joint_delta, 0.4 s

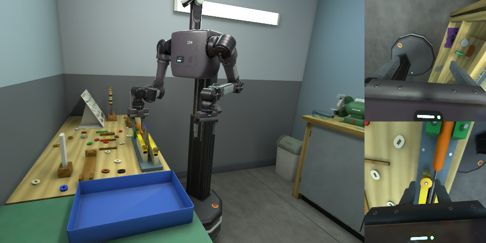R joints 4 9 -38 99 52 -102 93, 407 -99 896, 0 0 -100, -96 29 -1, 40. L joints -47 -3 2 135 7 -88 59, 222 241 911, 0 0 -100, 93 -36 0, 110. Torso joints 869. Base. Camera 1120 819 1252, -74 -62 -26, -65 76 5

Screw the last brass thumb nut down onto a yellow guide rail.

R532529569511498441488503 B500500500
